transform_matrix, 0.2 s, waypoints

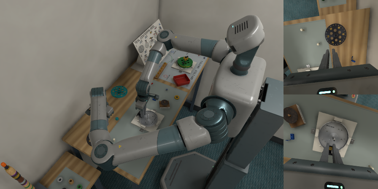R 490 20 36, 0 0 -100, -10 99 0, 14. L 631 237 107, 0 0 -100, 100 0 0, 13. Base. Camera 85 754 1139, 33 -59 -73, -87 -49 -1
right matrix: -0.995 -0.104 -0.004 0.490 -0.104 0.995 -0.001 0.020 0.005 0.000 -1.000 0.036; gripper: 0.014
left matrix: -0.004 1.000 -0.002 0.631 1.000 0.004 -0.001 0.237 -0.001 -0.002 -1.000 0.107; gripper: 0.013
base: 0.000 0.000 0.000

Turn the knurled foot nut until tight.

right matrix: -0.824 0.566 -0.005 0.492 0.566 0.824 0.002 0.025 0.005 -0.001 -1.000 0.036; gripper: 0.000
left matrix: -0.004 1.000 -0.002 0.632 1.000 0.004 -0.001 0.236 -0.001 -0.002 -1.000 0.107
